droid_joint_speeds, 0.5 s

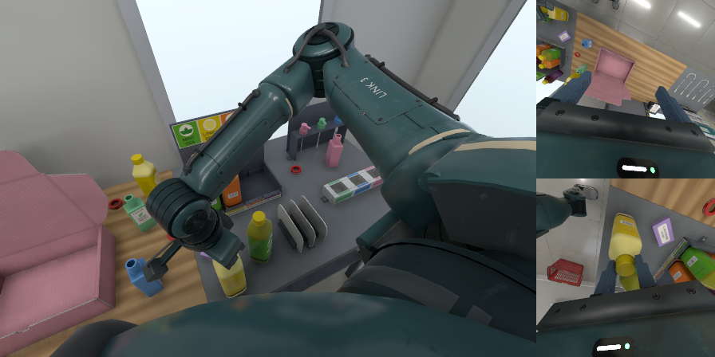R joints 98 23 -114 126 82 -81 172, 315 -99 191, 7 -19 -98, 94 35 -1, 32. L joints 168 33 -147 67 -38 115 -166, 382 337 664, 0 0 -100, 0 100 0, 110. Torso joints 497. Base. Head -36 46. Camera 95 -48 626, 56 -41 -72, -59 -81 0

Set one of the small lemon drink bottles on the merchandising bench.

[-0.03, 0.00, -0.02, -0.02, -0.03, 0.02, 0.00, 0.60, 0.00, 0.00, 0.00, 0.00, 0.00, 0.00, 0.00, 0.00, 0.000, 0.000, 0.000, 0.000, 0.00, 0.00]
